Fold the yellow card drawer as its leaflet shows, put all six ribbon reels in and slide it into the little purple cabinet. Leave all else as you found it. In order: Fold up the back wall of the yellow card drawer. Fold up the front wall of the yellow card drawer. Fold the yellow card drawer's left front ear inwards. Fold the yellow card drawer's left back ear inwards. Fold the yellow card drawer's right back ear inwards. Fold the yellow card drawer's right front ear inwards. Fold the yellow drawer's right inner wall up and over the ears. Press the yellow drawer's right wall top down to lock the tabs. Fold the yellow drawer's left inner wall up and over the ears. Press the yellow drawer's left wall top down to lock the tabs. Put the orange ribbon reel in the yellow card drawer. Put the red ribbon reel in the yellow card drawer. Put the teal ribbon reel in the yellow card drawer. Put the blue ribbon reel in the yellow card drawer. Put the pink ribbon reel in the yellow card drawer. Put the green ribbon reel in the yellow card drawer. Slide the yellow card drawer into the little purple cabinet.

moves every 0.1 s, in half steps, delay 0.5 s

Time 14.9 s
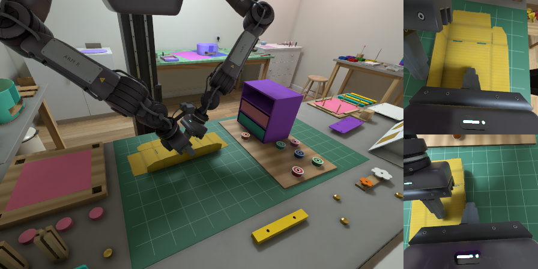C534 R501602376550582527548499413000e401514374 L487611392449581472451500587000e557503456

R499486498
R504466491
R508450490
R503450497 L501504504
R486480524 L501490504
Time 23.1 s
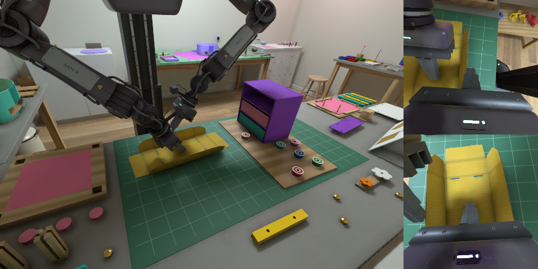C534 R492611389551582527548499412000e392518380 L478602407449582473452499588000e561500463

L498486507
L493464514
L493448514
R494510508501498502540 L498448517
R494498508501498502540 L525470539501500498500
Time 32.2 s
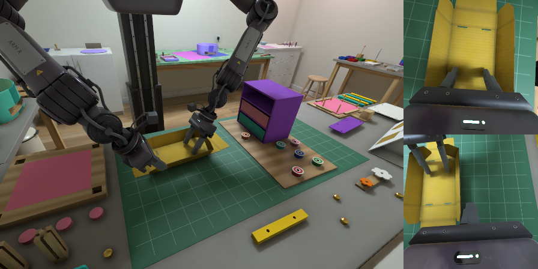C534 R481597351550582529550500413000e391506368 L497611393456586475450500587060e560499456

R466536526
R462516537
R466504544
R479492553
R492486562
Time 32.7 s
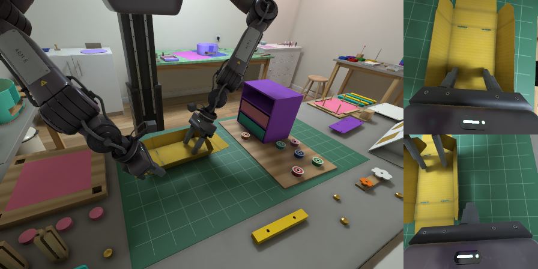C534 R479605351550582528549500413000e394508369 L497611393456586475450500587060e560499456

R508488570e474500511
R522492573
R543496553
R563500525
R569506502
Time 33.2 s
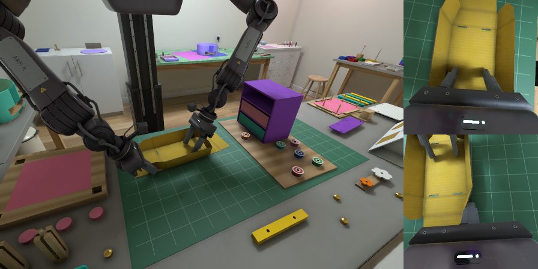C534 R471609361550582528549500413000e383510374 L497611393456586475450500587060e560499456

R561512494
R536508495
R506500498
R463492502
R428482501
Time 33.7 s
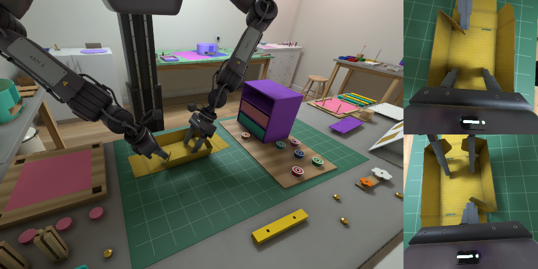C534 R480607375550582528549500413000e384512377 L497611393456586475450500587060e560499456

R421470492
R438458484500500500500
R459446492
R473444514
R467466548
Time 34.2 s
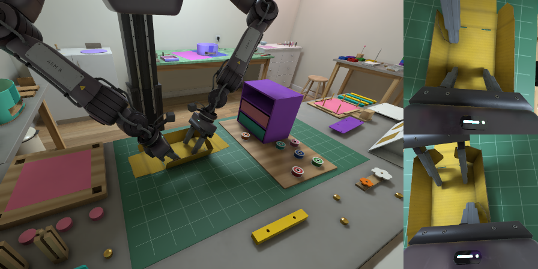C534 R486608375550582528549500413000e389514376 L498611393456586475450500587060e560500456

R454492576
R447504589
R445506587
R443508580
R443508567
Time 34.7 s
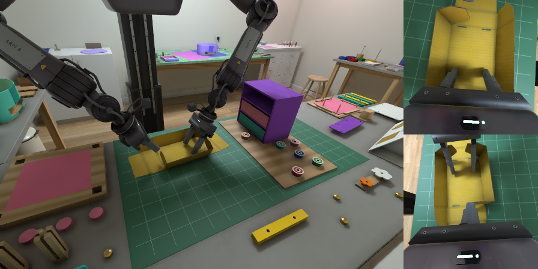C534 R471597374550582527549500413000e372506376 L498611393456586475450500587060e560499456

R465506538
R489502513
hold
hold
hold
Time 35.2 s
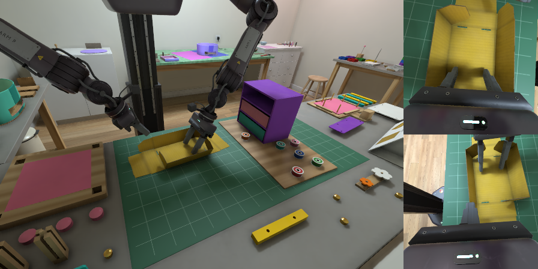C534 R457596396550582527549500413000e358501383 L498611393456586475450500587060e560499456

hold
R502500499
hold
R500500500
hold
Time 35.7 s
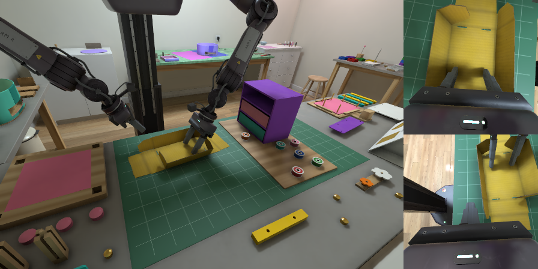C534 R452597401550582528549500413000e355499385 L498611393456586475450500587060e560499456

hold
R494536493500498500500e515514496
R491568484500496500500
R498560469
R506536459
R512516453
R521504453
R536492457
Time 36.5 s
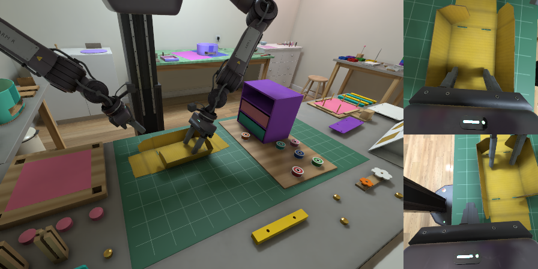C534 R452600400550582528549500413000e356500385 L498611393456586475450500587060e560500456

R551486466
R566486474
R574492484
R564498516
R550500547
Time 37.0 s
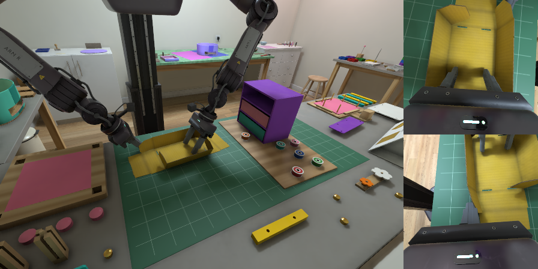C534 R454610389550582529550500414000e363505383 L498611393456586475450500587060e560499456

R533506562
R522510558
R510508537
R500502508
R484494471
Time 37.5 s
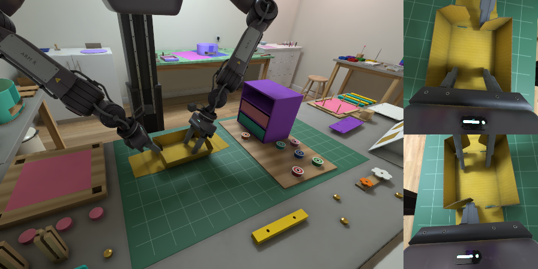C534 R471608384549582529550500414000e375511380 L498611393456586475450500587060e560499456

R467484438
R456468435
R455456454
R473446468
R493444475500504500500
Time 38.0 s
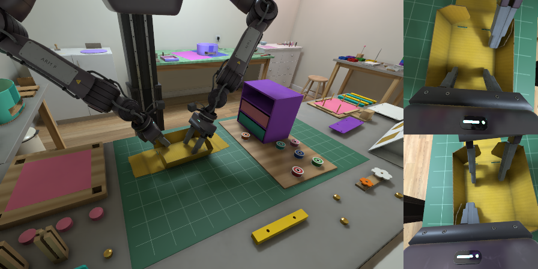C534 R477609395550582528550500413000e377515383 L498611393456586475450500587060e560500456

R502464485501526502500e477482500
R502488493501552504500
R500498500501564504500
R499498498501566504500
R497498497501566504500
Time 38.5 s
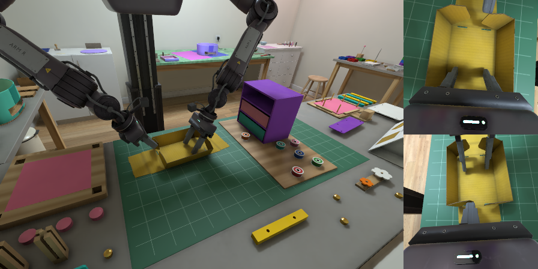C534 R467600382550582528550500413000e369506379 L498611393456586475450500587060e560499456

R497498497501566502500
R498498499501566502500
R496498499501566504500
R491498496499566504500e508526529
R488500495499566504500
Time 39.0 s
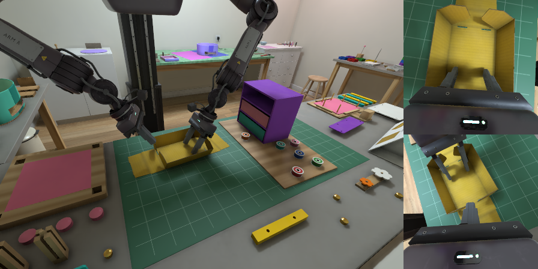C534 R467595379554584505507502400000e361504384 L498611393456586475450500587060e560499456

R481502493501564504500
R472506489501562504500
R448518475499546504500
R428530463499524502500
R428544463500510500500
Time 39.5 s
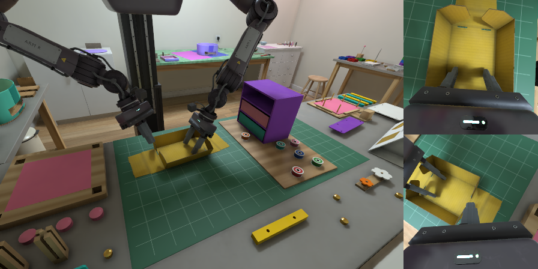C534 R466594378545585473447501415000e359510393 L498611393456586475450500587060e560499456

R437554475
R454548483
R470534489e497496495
R482520496
R491510498
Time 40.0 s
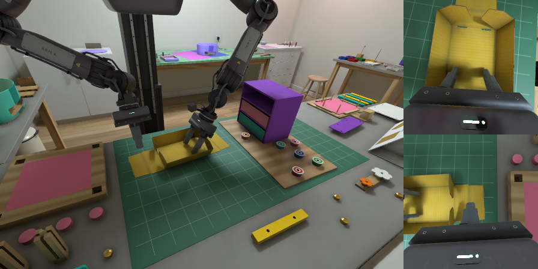C534 R455598373525587457414499448000e359513399 L498611393456586475450500587060e560500456

R496504501
hold
hold
hold
R499502504500502500500
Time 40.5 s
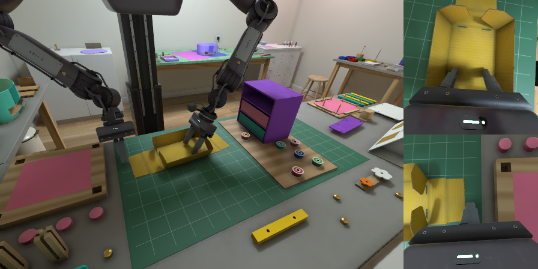C534 R443609368525587457414500449000e356510399 L498611393456586475450500587060e560500456

R498504509500504500500
hold
hold
hold
R497504503
R497508505
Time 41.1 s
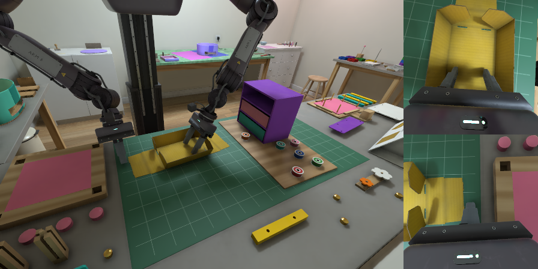C534 R443610369525587457413500450000e356511400 L498611393456586475450500587060e560500456

R506508509
R514504513
R516502512
R511500510
R507496504499500498500
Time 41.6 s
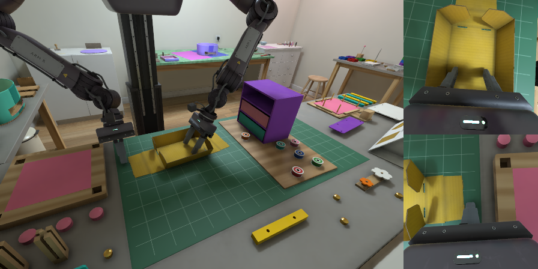C534 R442611370524587457413500451000e356511400 L498611393456586475450500587060e560500456

R507490504
R507482504
R510476508
R517470510
R523466515
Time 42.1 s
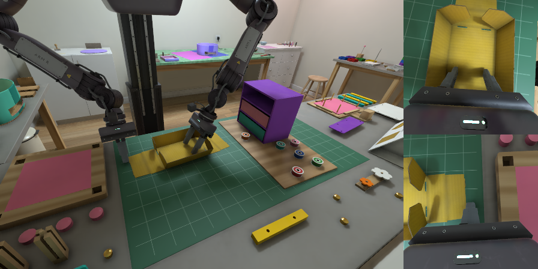C534 R444611371523587456413499451000e358512401 L498611393456586475450500587060e560500456

R529468517
R534474520
R539482523
R534490520
R510490506
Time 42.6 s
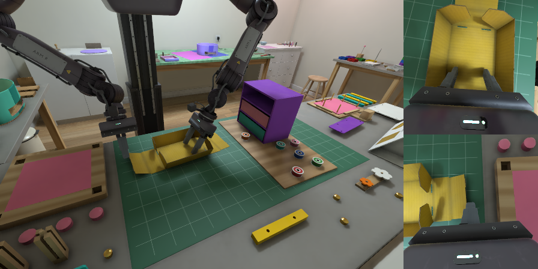C534 R445606372523587456412499452000e357511401 L498611393456586475450500587060e560500456

R480488487501498498500
R458512474506494490500e461456486
R449536470508490483500
R464530481507492488500
hold
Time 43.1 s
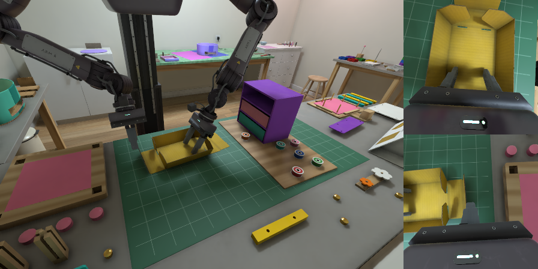C534 R452600376524587456413499451000e359514401 L498611393456586475450500587060e560500456

R501500502
hold
hold
hold
R504520501506494490500
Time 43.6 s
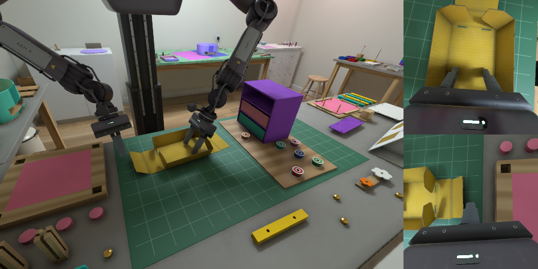C534 R443604370533586462416509447000e352505399 L498611393456586475450500587060e560499456

R513534503511486480500
R528520503514484476500
R543496505515484477500
R547494512508490485500
R541504520
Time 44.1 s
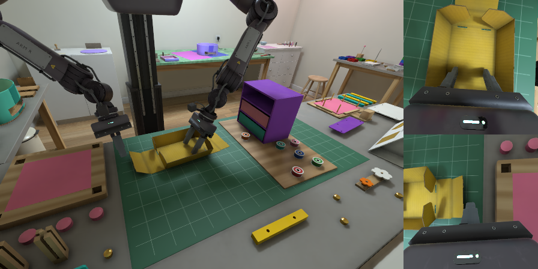C534 R444605370534586462416510446000e352505399 L498611393456586475450500587060e560500456

R528498519
R517488510
R517470508
R522462511
R536460519
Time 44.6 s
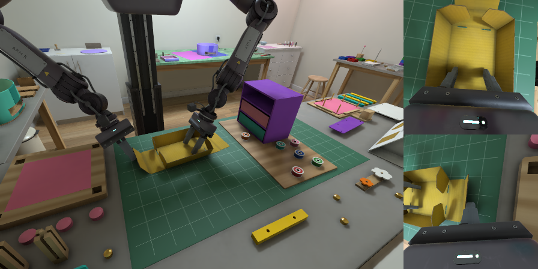C534 R452608372553581476426529439000e353506397 L498611393456586475450500587060e560499456

R546466525
R553480529
R548492526
R507496502
R458502474e477470483 L499508504
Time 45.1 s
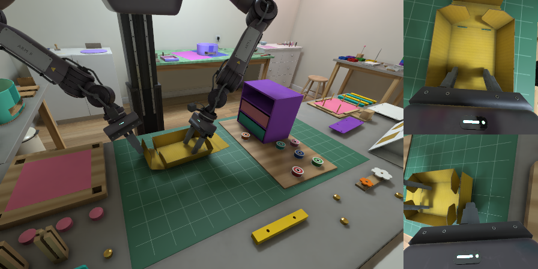C534 R458602375552582476426529439000e354508398 L498611393456586475450500586060e560499456

R433514460 L499494504
R435524459500500500534 L499474504
R449522470 L499438502
R465512478 L502418506501500498540
R483506490 L513432511507500488540
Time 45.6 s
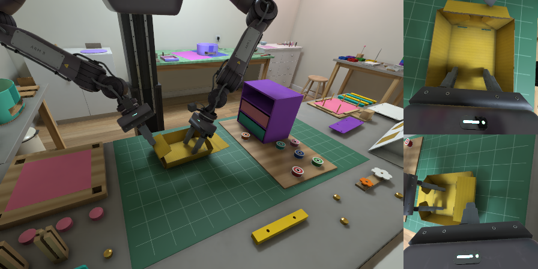C534 R465598380553582476426530439000e358512399 L498611393456586474450500586060e560500456

L523458517515502477540e510464477
L529482517517502471540e500472461
L529496517518502468540
L530500519518500468537
L530500519518500468500
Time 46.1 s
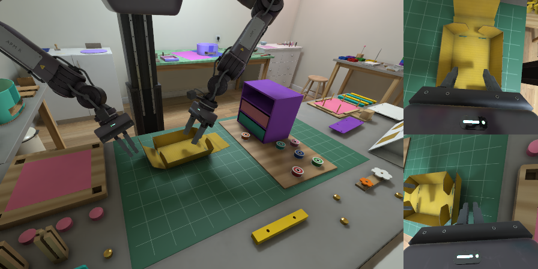C534 R452602371553582476426530439018e352504396 L498598394459588476450500586060e564494459

L530506519519500470500
L525512516516502475500
L515510510508502485500
L505502505502500493500
hold
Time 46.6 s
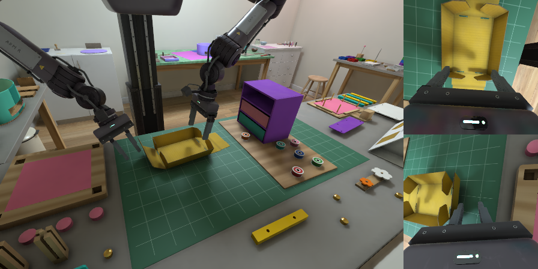C534 R452603370553582476426530439034e351504396 L506594398485598491450500587106e564488451

hold
L501500502
hold
hold
hold
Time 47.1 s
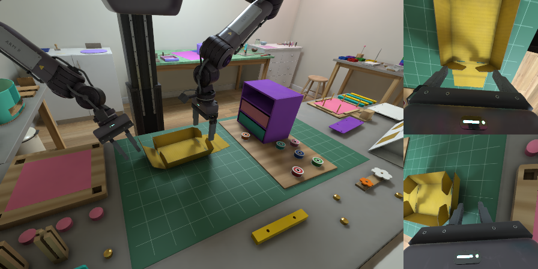C534 R452603371552582476426530439034e351504396 L510596401500600500451500587108e559488442

hold
L501510504
L501522504500498500500
L501524504
L501520502
L501516504500500500466
hold
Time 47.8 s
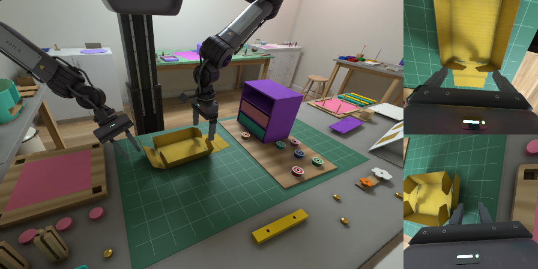C534 R452603371552582476426530439034e351504396 L510596400500600500451500587108e559488442

hold
hold
hold
hold
hold
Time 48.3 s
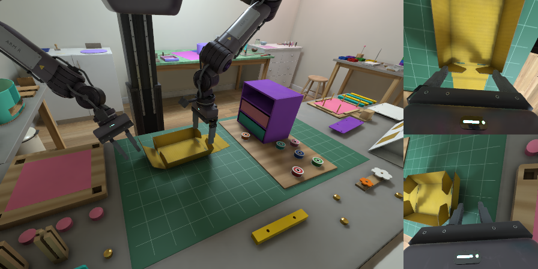C534 R451603371553582476426530439034e351504396 L510599400500600501450499587107e558490442

R499498504
L499504504498500501481
L499508504
L499512504
L499514504
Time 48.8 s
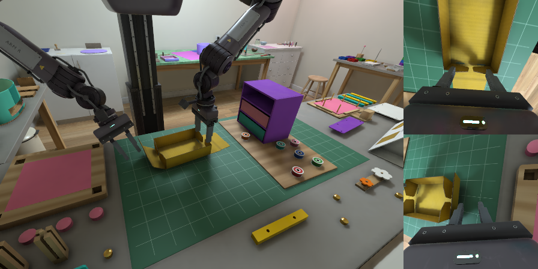C534 R452603370553582476426530439034e351504396 L511601400500600500450500587073e557491442

R505498503
R529490515 L501514504
R551482528500498500500 L501514504
R556480531
R549482528
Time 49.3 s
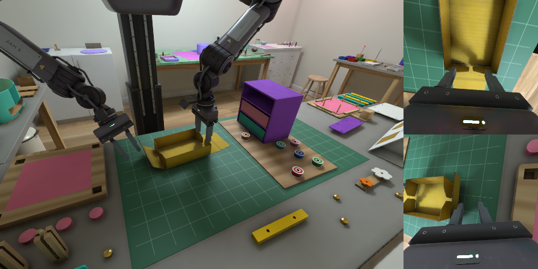C534 R452603371552582476426529439034e351503396 L511601400500600500451500587062e557491442

R546490525
R544498525
R536504526497502505500
R529510523494506510500
R519518518490510515500e539532512
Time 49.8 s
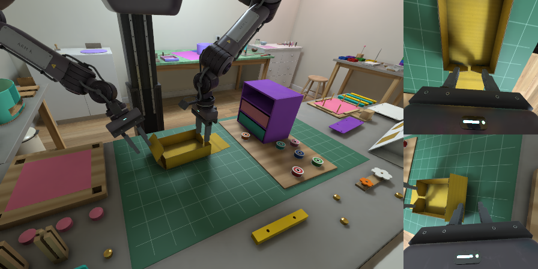C534 R461599376553582477427530438034e354508397 L510601401500600500451500587053e557491442

R506520509487514522497e544532509
R499520502486516524500
R494518502485516523486
R492516500489514520500
R489518497493508514472
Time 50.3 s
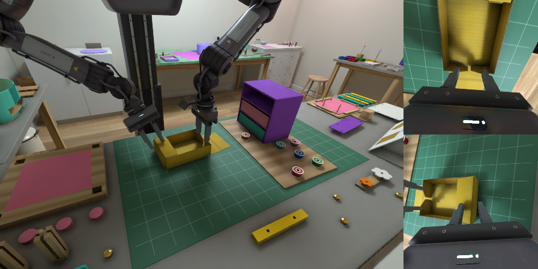C534 R471600382548583473424524440034e362516401 L510601401500600500451499587053e557491442

R486516495496504509500
R493508496
hold
hold
hold
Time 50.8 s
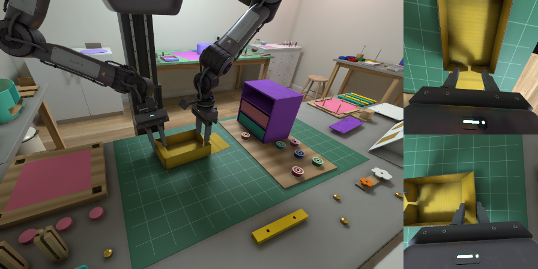C534 R471604383527587458414502449020e373523402 L510601401499600500451499587053e557491442

hold
hold
hold
hold
hold
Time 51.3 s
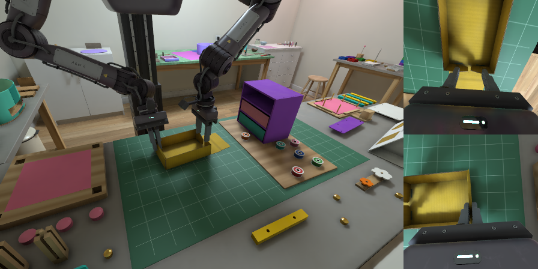C534 R470605382525587457413500450006e375524402 L510601401499600500451500587053e557491442

hold
hold
L503490503
L499468502500496500493
L482458488502478508500e506486498
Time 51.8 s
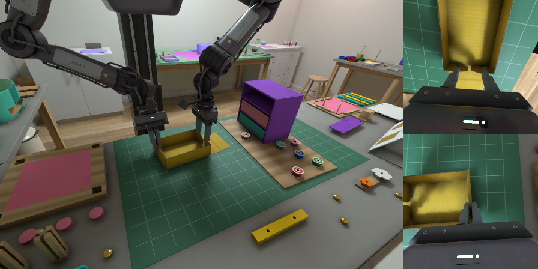C534 R469605382525587457413500450006e375524402 L510601401499600500451499587053e557491442

L465464476503456518484e499496498
L452480467505444526500
L447494465507438527460
L446498461507436527460
L447498458506436529469
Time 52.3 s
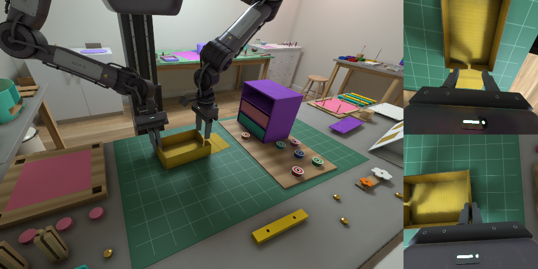C534 R470605382524587457413500450006e375524402 L510597400499600501448499585054e558490443

L447498458506436529500
L447498458507436527500
L447496458507436527500e485532512
L449496458505436528500e486532516
L451498457506436529500
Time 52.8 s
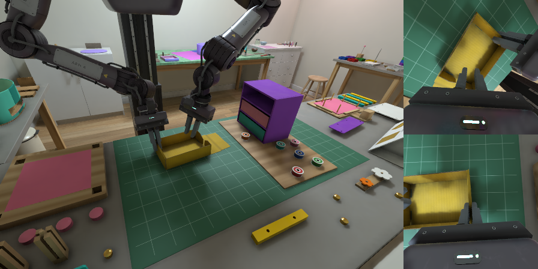C534 R470605382524587457413500450006e375524402 L497594391475597499413478544010e556494443

L454502459505440528500
L467516470503454520500
L481528482501472512500
L489522490500486506500
L495510497501494502500
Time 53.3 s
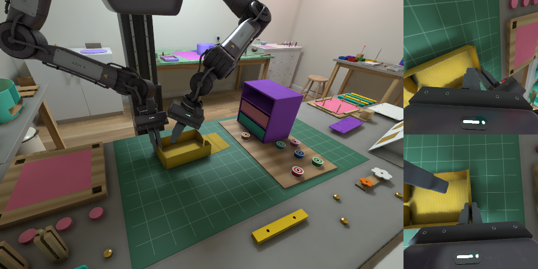C534 R470605382524587457413500450006e375524402 L482593379455588484413453486000e552504448

L498504501
hold
hold
hold
R498504501 L501508502
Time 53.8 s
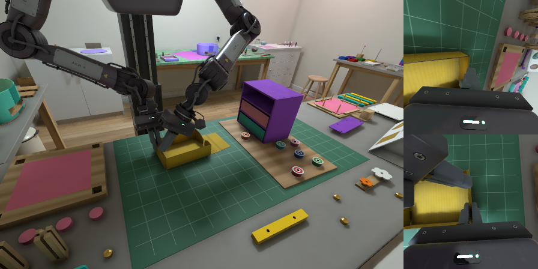C534 R470606382524587457413500450006e375524402 L476598372450582471429443459000e546512452

L502518501
R498508501 L501520502
R498512501 L501522504
R498512501 L500526506
R498512501 L500528506
hold
